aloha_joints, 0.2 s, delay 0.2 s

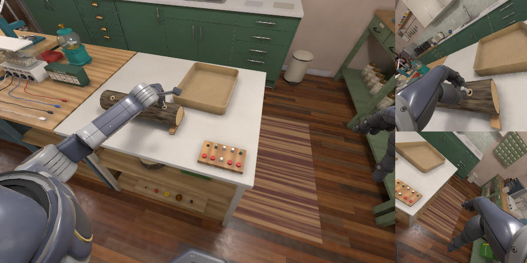R joints 72 90 -51 122 82 -98 46, 402 -258 364, 0 0 -100, 100 0 0, 96, tips 15 -12 123, 21 106 124, 4 106 125, -13 107 122, -28 104 102. L joints 55 59 -79 83 19 -59 60, 644 336 150, 29 1 -96, -87 -42 -26, 1, tips 15 -40 124, 24 -59 125, 6 -53 125, -10 -42 56, -22 -42 51. Torso joints 632. Camera 108 21 669, 62 18 -77, 27 -96 0
[0.959, 1.036, -1.371, 1.446, 0.331, -1.024, 1.045, 0.01, 0.015, -0.040, 0.124, 0.024, -0.059, 0.125, 0.006, -0.053, 0.125, -0.010, -0.042, 0.056, -0.022, -0.042, 0.051, 1.251, 1.575, -0.898, 2.125, 1.438, -1.713, 0.800, 1.00, 0.015, -0.012, 0.123, 0.021, 0.106, 0.124, 0.004, 0.106, 0.125, -0.013, 0.107, 0.122, -0.028, 0.104, 0.102, 0.632]

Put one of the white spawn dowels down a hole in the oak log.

[0.972, 0.982, -1.394, 1.458, 0.215, -0.987, 1.096, 0.00, 0.016, -0.049, 0.121, 0.022, -0.052, 0.123, 0.006, -0.052, 0.125, -0.011, -0.043, 0.056, -0.022, -0.042, 0.051, 1.251, 1.575, -0.898, 2.125, 1.437, -1.713, 0.800, 1.00, 0.015, -0.012, 0.123, 0.021, 0.106, 0.124, 0.004, 0.106, 0.125, -0.013, 0.107, 0.122, -0.028, 0.104, 0.102, 0.632]
